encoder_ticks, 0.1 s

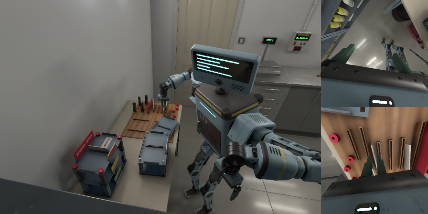R joints 102 120 -111 117 -100 71 -63, 165 -592 83, 0 0 -100, 88 -48 0, 14. L joints 24 109 3 131 114 -88 40, 286 391 317, 0 0 -100, 0 -100 0, 110. Torso joints 496. Base. Camera 694 671 1032, -30 -76 -58, -93 37 0
3209,3418,784,3381,910,2851,1331,14,2320,3291,2084,3541,3341,1045,2499,110,496,0,0,2048

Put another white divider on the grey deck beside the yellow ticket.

3207,3419,780,3381,904,2845,1333,14,2320,3291,2084,3541,3341,1045,2499,110,496,0,0,2048
